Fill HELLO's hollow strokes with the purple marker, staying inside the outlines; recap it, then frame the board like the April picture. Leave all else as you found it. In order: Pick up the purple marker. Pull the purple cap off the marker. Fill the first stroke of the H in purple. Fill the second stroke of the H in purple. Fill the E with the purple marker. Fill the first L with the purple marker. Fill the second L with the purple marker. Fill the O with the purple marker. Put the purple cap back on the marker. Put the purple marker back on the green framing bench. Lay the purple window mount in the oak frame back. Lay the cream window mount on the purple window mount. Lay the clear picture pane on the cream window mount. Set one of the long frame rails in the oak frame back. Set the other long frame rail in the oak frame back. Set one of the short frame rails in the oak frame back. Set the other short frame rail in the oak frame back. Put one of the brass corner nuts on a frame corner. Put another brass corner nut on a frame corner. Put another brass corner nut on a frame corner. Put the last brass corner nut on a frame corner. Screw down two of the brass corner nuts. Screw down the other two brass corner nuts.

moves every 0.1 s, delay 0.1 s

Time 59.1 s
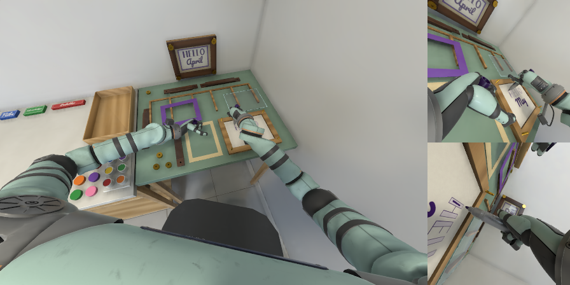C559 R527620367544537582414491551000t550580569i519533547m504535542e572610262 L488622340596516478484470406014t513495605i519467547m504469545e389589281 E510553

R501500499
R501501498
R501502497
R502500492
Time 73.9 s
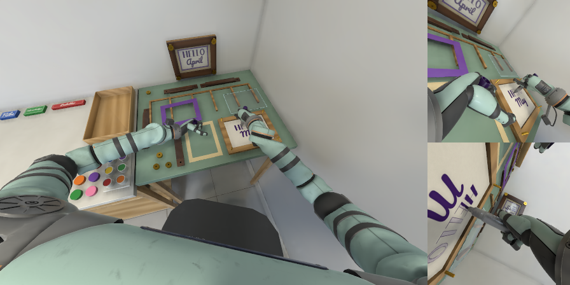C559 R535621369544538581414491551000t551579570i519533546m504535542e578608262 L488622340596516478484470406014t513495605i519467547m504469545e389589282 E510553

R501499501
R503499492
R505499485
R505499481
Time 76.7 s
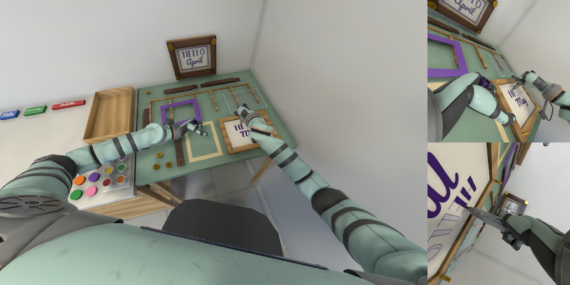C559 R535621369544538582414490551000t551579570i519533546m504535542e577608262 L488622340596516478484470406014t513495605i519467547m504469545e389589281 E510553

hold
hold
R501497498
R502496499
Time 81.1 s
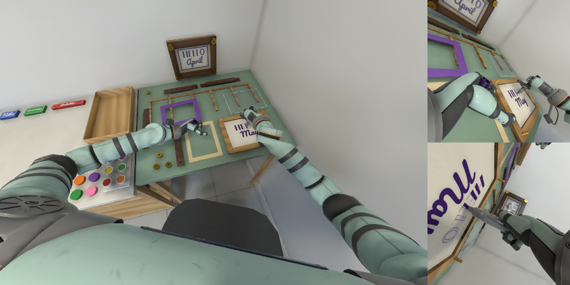C559 R542621368544538581414491551000t551579570i519533546m504535542e583607261 L488622340596516478484470406014t513495605i519467547m504469545e389589282 E510553

R498499510
R501499501
R504499492
R505499485
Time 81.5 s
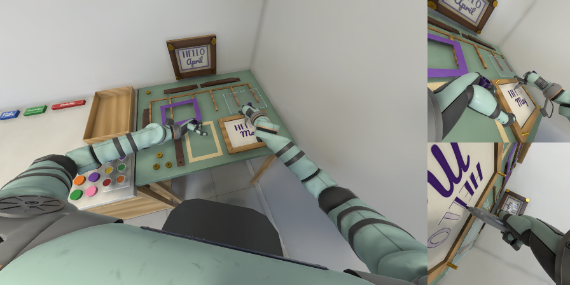C559 R541621370544538581414490551000t551579570i519533546m504535542e583606262 L488622340596516478484470406014t513495605i519467547m504469545e389589281 E510553

R505499481
R505499481
R504499488
R502499497
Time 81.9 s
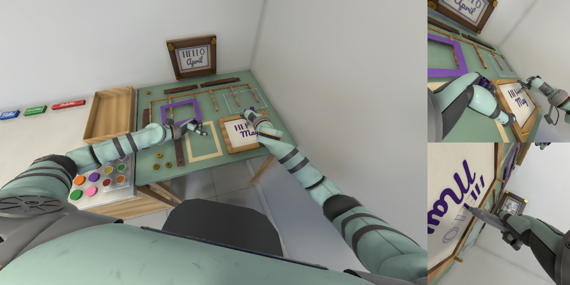C559 R543621364544538582414490551000t551579570i519533546m504535542e585608257 L488622340596516478484470406014t513495605i519467547m504469545e389589282 E510553

R500499506
R497499513
R496499516
R497499516
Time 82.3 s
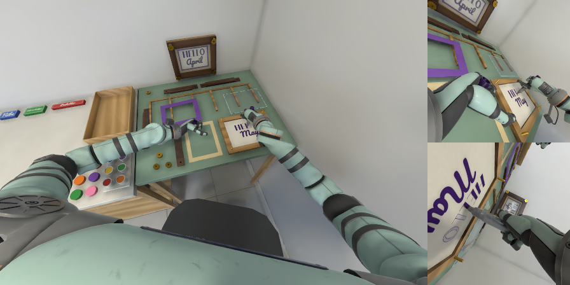C559 R542621368544538581414491551000t551579570i519533546m504535542e583607261 L488622340596516478484470406014t513495605i519467547m504469545e389589282 E510553

R498499509
hold
R499499498
R497499497
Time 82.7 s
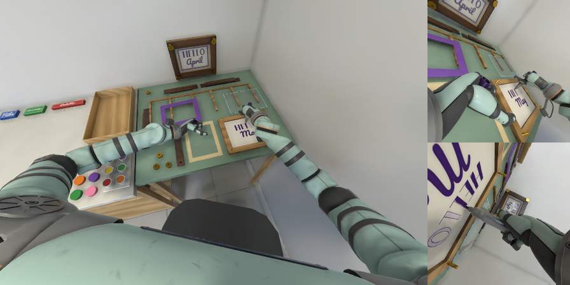C559 R541621371544538581414491551000t551579570i519533546m504535542e582606263 L488622340596516478484470406014t513495605i519467547m504469545e389589281 E510553

hold
hold
R500499499
hold
hold
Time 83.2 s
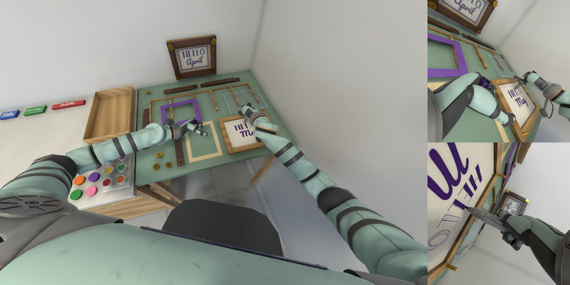C559 R540621371544538582414491551000t551579570i519533546m504535542e581606263 L488622340596516478484470406014t513495605i519467547m504469545e389589281 E510553

R501497499
R501496498
R503497493
R506498487
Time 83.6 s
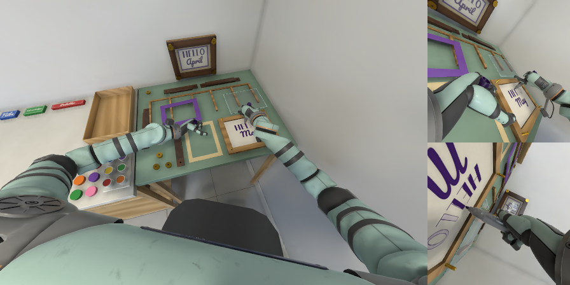C559 R541621369544538582414491551000t551579570i519533546m504535542e582607261 L488622340596516478484470406014t513495605i519467547m504469545e389589281 E510553

R507498485
R507498486
R505500491
R502501497
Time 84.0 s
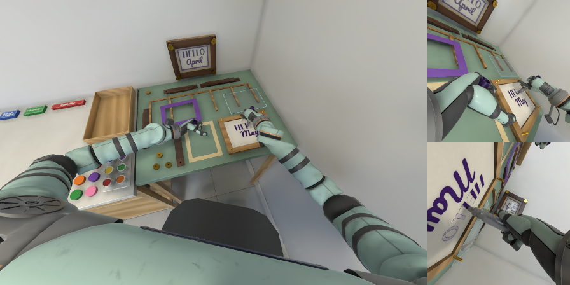C559 R543621365544537582414490551000t551579570i519533546m504535542e585608257 L488622340596516478484470406014t513495605i519467547m504469545e389589282 E510553

R500500499
hold
R501499497
R501499495
R501498495
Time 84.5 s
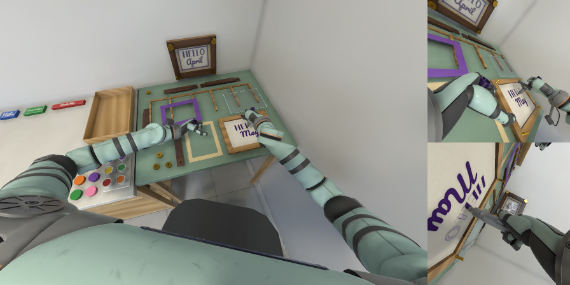C559 R543621364544537582414490551000t551579570i519533546m504535542e585608256 L488622340596516478484470406014t513495605i519467547m504469545e389589281 E510553

R501497498
R499497504
R498497509
R497498511
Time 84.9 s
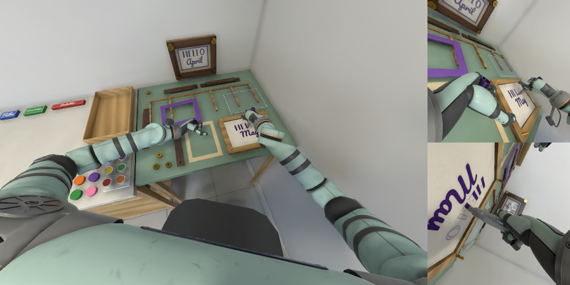C559 R543621366544537582414490551000t551579570i519533546m504535542e585608258 L488622340596516478484470406014t513495605i519467547m504469545e389589281 E510553

R498498510
R499499506
R500501501
hold
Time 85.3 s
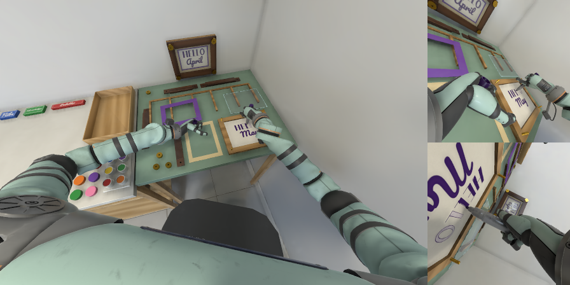C559 R542621369544537582414490551000t551579570i519533546m504535542e583607260 L488622340596516478484470406014t513495605i519467547m504469545e389589281 E510553

hold
R501499496
R502499493
R503499492
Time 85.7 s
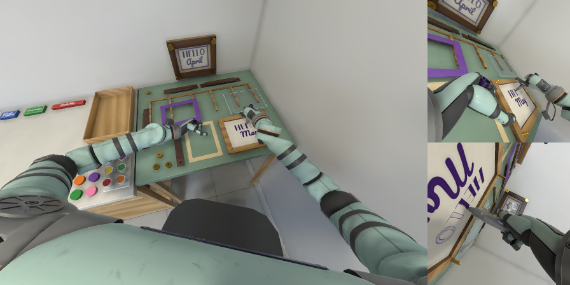C559 R542621368544537582414490551000t551579570i519533546m504535542e584607259 L488622340596516478484470406014t513495605i519467547m504469545e389589281 E510553

R503499492
R502498494
R502496499
R505496511
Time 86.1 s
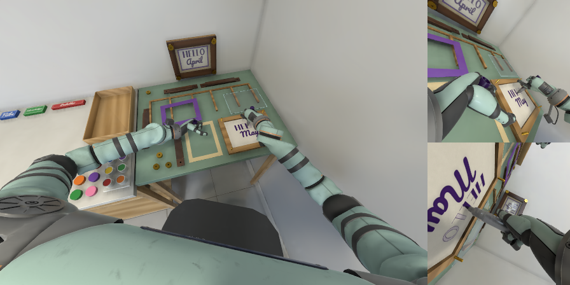C559 R543621366544538582414490551000t551579570i519533546m504535542e585608258 L488622340596516478484470406014t513495605i519467547m504469545e389589281 E510553

R508498520
R506499515
hold
hold
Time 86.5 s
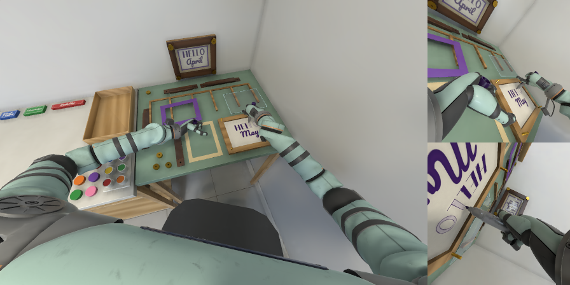C559 R545621372544537582414490551000t551579570i519533546m504535542e584605262 L488622340596516478484470406014t513495605i519467547m504469545e389589281 E510553

hold
hold
hold
hold
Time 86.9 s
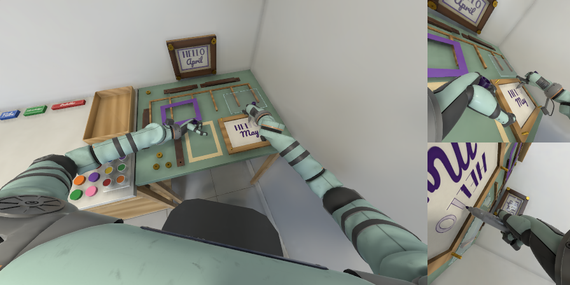C559 R545621372544537582414490551000t551579570i519533546m504535542e585605262 L488622340596516478484470406014t513495605i519467547m504469545e389589281 E510553

R499499499
hold
R500498499
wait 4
R501500499
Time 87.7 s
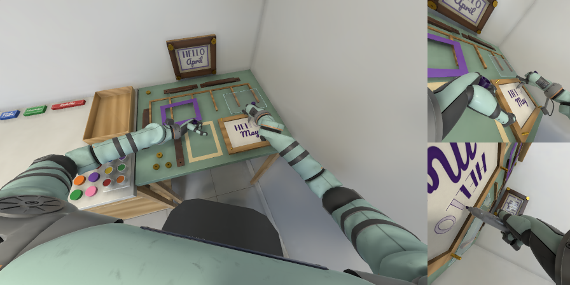C559 R545621372544537582414490551000t551579570i519533546m504535542e584605262 L488622340596516478484470406014t513495605i519467547m504469545e389589281 E510553

R501501498
R502500492
R504499485
R505499482
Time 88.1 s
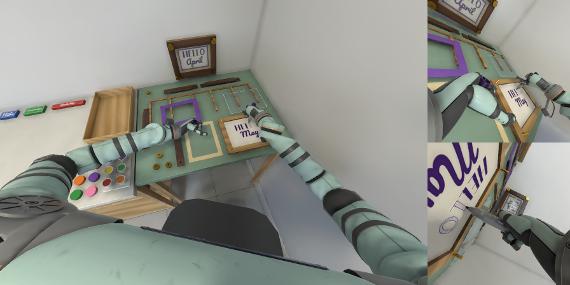C559 R546621368544538582414490551000t551579570i519533546m504535542e586606260 L488622340596516478484470406014t513495605i519467547m504469545e389589281 E510553

R504499483
R503499489
R502499497
R499499506
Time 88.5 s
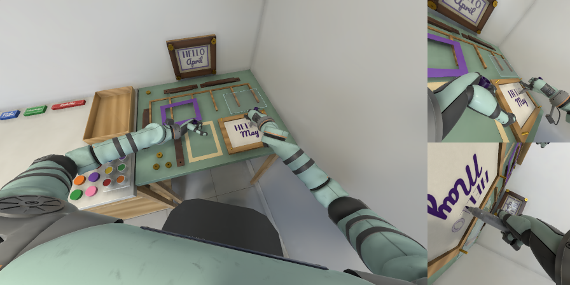C559 R547621365544538582414490551000t551579570i519533546m504535542e587607256 L488622340596516478484470406014t513495605i519467547m504469545e389589282 E510553

R497499513
R496499516
R496499516
R498499510
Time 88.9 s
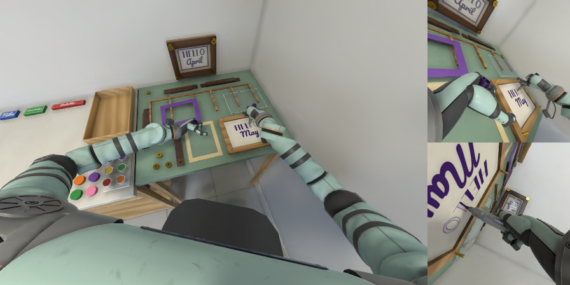C559 R545621371544538581414491551000t551579570i519533546m504535542e584605262 L488622340596516478484470406014t513495605i519467547m504469545e389589282 E510553

R501499501
R504499492
R505499485
R505499481
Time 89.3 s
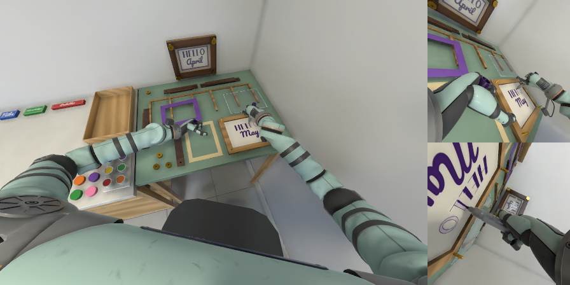C559 R546621369544538582414490551000t551579570i519533546m504535542e586606260 L488622340596516478484470406014t513495605i519467547m504469545e389589281 E510553

R505499482
R504499488
R502499496
R499499506
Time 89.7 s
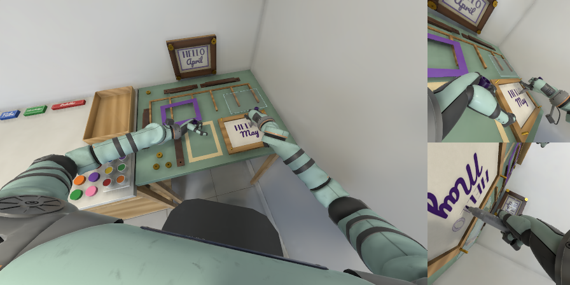C559 R547621365544538582414490551000t551579570i519533546m504535542e588607256 L488622340596516478484470406014t513495605i519467547m504469545e389589282 E510553

R497499513
R496499516
R497499516
R499499510
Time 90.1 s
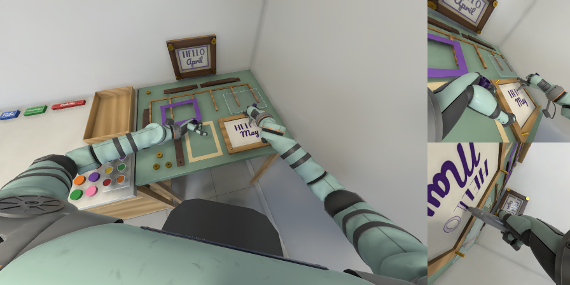C559 R545621371544538581414491551000t551579570i519533546m504535542e585605262 L488622340596516478484470406014t513495605i519467547m504469545e389589282 E510553

R501499502
R503499492
R505499484
R505499481
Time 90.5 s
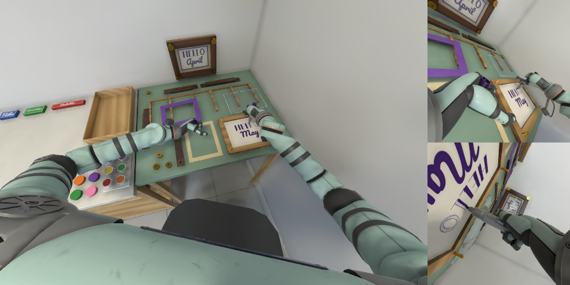C559 R546621369544538581414490551000t551579570i519533546m504534542e586606260 L488622340596516478484470406014t513495605i519467547m504469545e389589281 E510553

R505499482
R504499488
R502499496
R499499506
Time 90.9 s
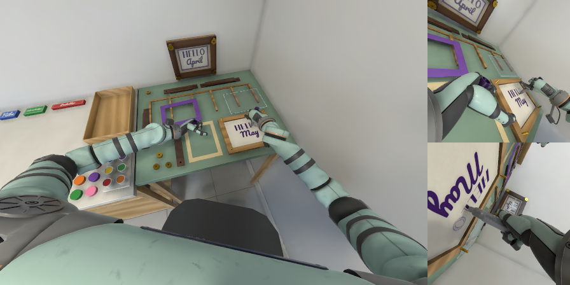C559 R547621365544538582414490551000t551579570i519533546m504535542e588607256 L488622340596516478484470406014t513495605i519467547m504469545e389589282 E510553

R497499513
R496499516
R496499516
R498499510
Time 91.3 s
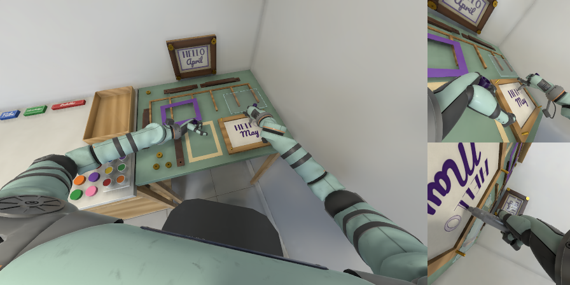C559 R546621371544538581414491551000t551579570i519533546m504535542e585605262 L488622340596516478484470406014t513495605i519467547m504469545e389589282 E510553

R501499502
R504499492
R505499484e509503489
R505499481
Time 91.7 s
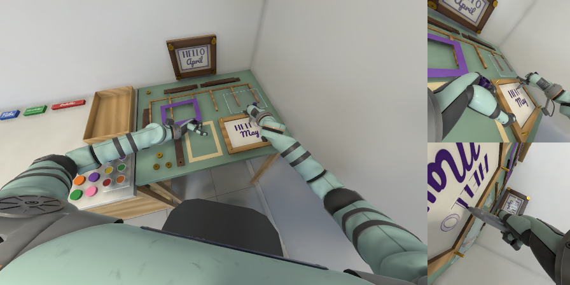C559 R547621368544538581414490551000t551579570i519533546m504534542e586606260 L488622340596516478484470406014t513495605i519467547m504469545e389589281 E510553

R505499482
R504499488
R503499496
R500499506
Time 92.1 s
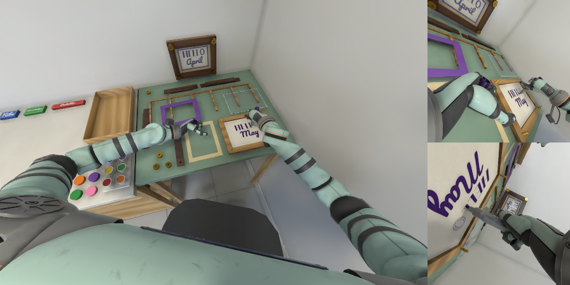C559 R548621365544538582414490551000t551579570i519533546m504535542e589607257 L488622340596516478484470406014t513495605i519467547m504469545e389589282 E510553

R497499513
R496499516
R497499516
R499499510
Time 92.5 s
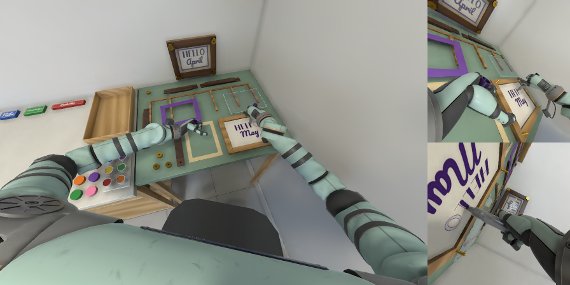C559 R546621372544538581414491551000t551579570i519533546m504535542e586605262 L488622340596516478484470406014t513495605i519467547m504469545e389589282 E510553

R499499502
R498499498
R497499497
R497499498
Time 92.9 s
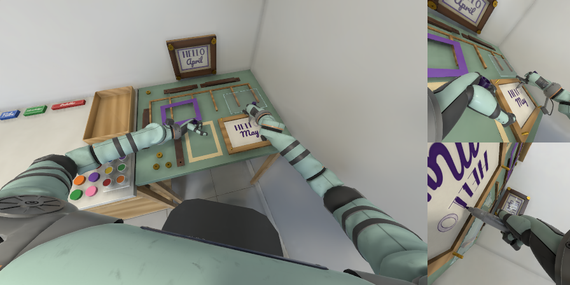C559 R545621372544538581414491551000t551579570i519533546m504535542e585605263 L488622340596516478484470406014t513495605i519467547m504469545e389589282 E510553

hold
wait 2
R501498498
R501497498
R504497498
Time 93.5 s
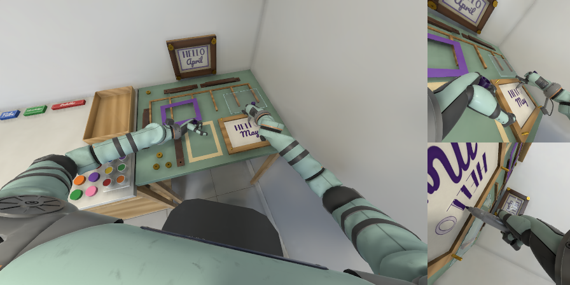C559 R545621372544538581414491551000t551579570i519533546m504535542e584605263 L488622340596516478484470406014t513495605i519467547m504469545e389589281 E510553

R506497498
R504499498
R502500498
R501500499
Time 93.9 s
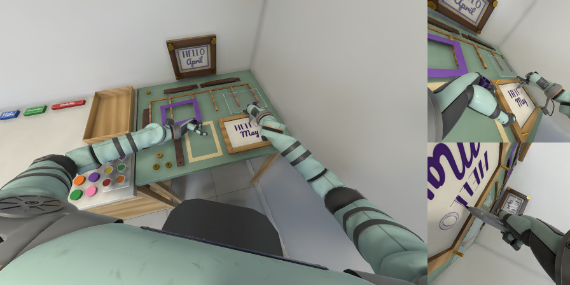C559 R546621372544537582414490551000t551579570i519533546m504535542e585605262 L488622340596516478484470406014t513495605i519467547m504469545e389589281 E510553

R500500499
R501500496
R502499494
R502499493
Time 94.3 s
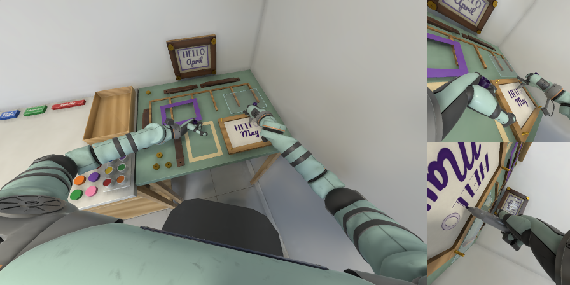C559 R547621371544538582414490551000t551579570i519533546m504534542e586605261 L488622340596516478484470406014t513495605i519467547m504469545e389589281 E510553

R502499492
R502499492
R503499493
R502499493
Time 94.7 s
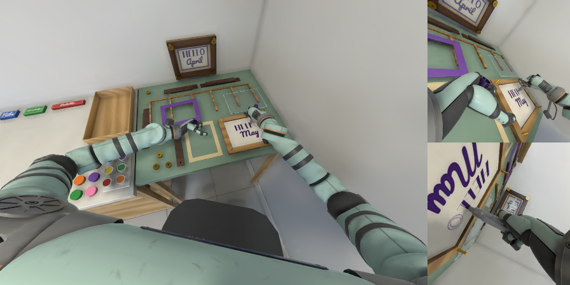C559 R547621368544538582414490551000t551579570i519533546m504534542e587606259 L488622340596516478484470406014t513495605i519467547m504469545e389589281 E510553

R502500492
R502499492
R501499492
R501498495
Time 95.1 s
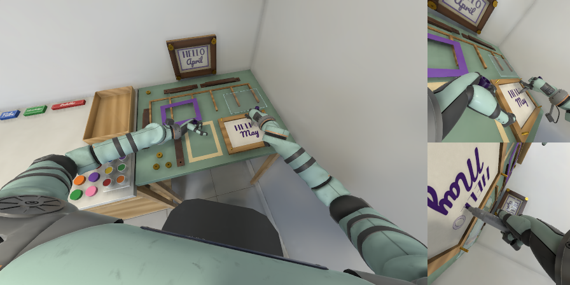C559 R548621365544538582414490551000t551579570i519533546m504534542e588607256 L488622340596516478484470406014t513495605i519467547m504469545e389589281 E510553

R502497500
R508497516
R513498529
R509498521
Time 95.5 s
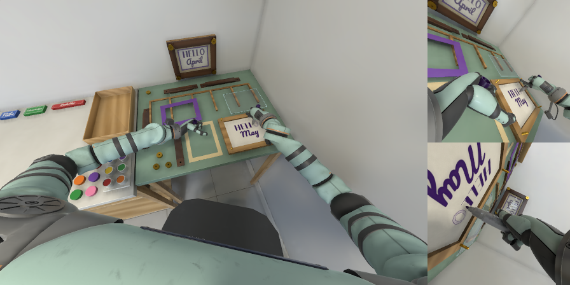C559 R551621372544537582414490551000t551579570i519533546m504534542e589604261 L488622340596516478484470406014t513495605i519467547m504469545e389589282 E510553

R504498506
R501497499
hold
hold
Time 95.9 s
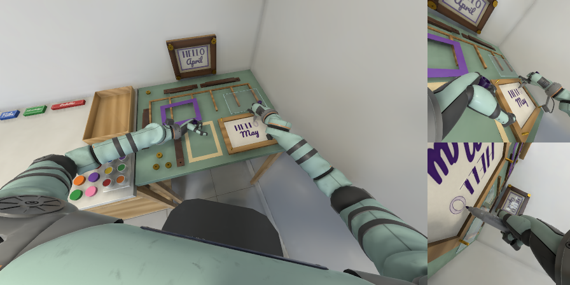C559 R552621373544537582414490551000t551579570i519533546m504534542e589603262 L488622340596516478484470406014t513495605i519467547m504469545e389589281 E510553

hold
hold
hold
R500499498
hold
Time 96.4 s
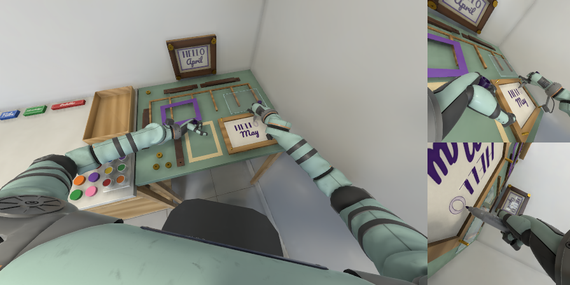C559 R552621373544537582414490551000t551579570i519533546m504534542e589603262 L488622340596516478484470406014t513495605i519467547m504469545e389589281 E510553

R500500498
R500501498
R500500495
R499499492
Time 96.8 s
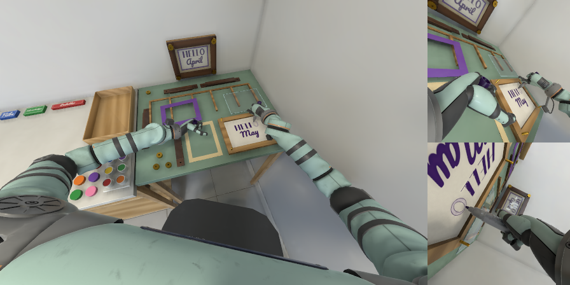C559 R551621373544537582414490551000t551579570i519533546m504534542e589604262 L488622340596516478484470406014t513495605i519467547m504469545e389589281 E510553

R500499491
R501499490
R502499490
R504499491
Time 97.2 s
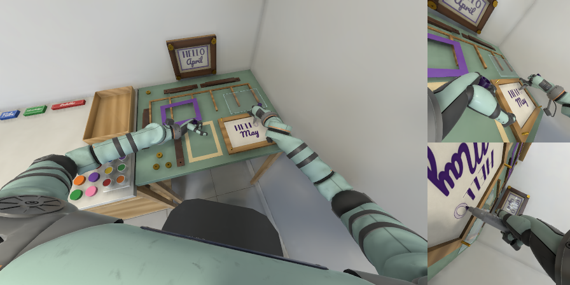C559 R551621369544538582414490551000t551579570i519533546m504534542e590605259 L488622340596516478484470406014t513495605i519467547m504469545e389589281 E510553

R505499492
R506499493
R507499496
R507500498
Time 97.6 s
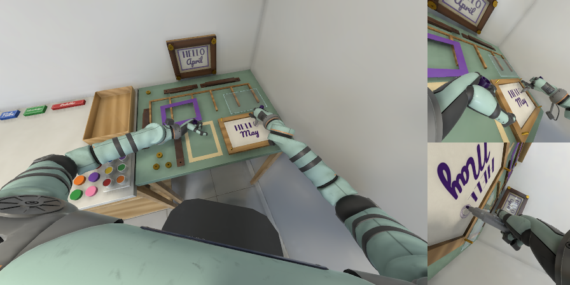C559 R553621366544538582414490551000t551579570i519533546m504534542e592605256 L488622340596516478484470406014t513495605i519467547m504469545e389589281 E510553

R506500501
R506499503
R505499505
R503500507
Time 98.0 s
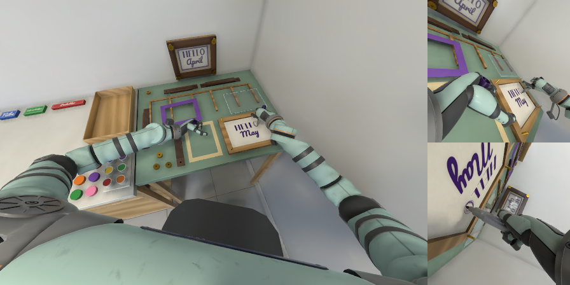C559 R556621368544538581414490551000t551579569i519533546m504534542e593604257 L488622340596516478484470406014t513495605i519467547m504469545e389589282 E510553

R501500508
R499499507
R498499507
R497499508
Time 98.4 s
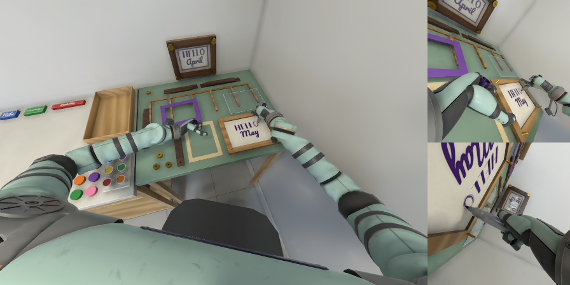C559 R556621371544538581414490551000t551579570i519533546m504534542e592603260 L488622340596516478484470406014t513495605i519467547m504469545e389589282 E510553

R496499507
R495499505
R494499502
R494499500
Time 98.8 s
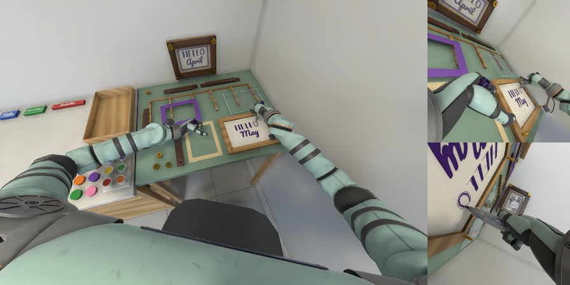C559 R554621374544538581414491551000t551579570i519533546m504534542e590602263 L488622340596516478484470406014t513495605i519467547m504469545e389589282 E510553

hold
hold
hold
R498499497
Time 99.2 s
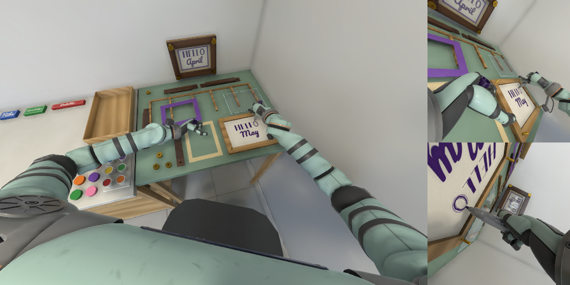C559 R552621374544538581414491551000t551579570i519533546m504534542e589603263 L488622340596516478484470406014t513495605i519467547m504469545e389589281 E510553

R496499495
R496499493
R498499492
R499499491
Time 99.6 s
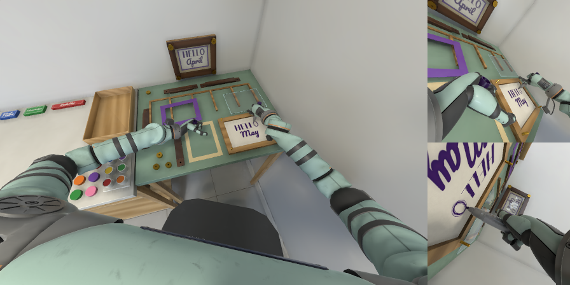C559 R551621371544538582414490551000t551579570i519533546m504534542e589604261 L488622340596516478484470406014t513495605i519467547m504469545e389589281 E510553

R501499490
R502499490
R504499491
R505499492
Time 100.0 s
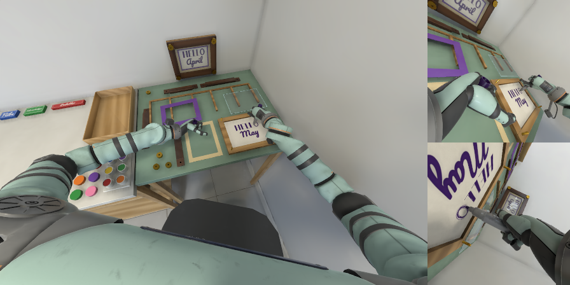C559 R552621367544538582414490551000t551579570i519533546m504534542e590605258 L488622340596516478484470406014t513495605i519467547m504469545e389589281 E510553

R506499493
R507499495
R508499498
R507499501
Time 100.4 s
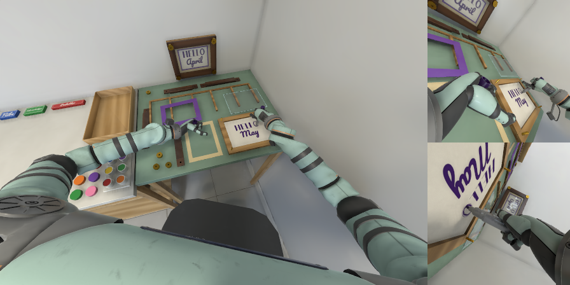C559 R555621366544538582414490551000t551579570i519533546m504534542e592605256 L488622340596516478484470406014t513495605i519467547m504469545e389589281 E510553

R507499503
R505500505
R503499507
R501499508
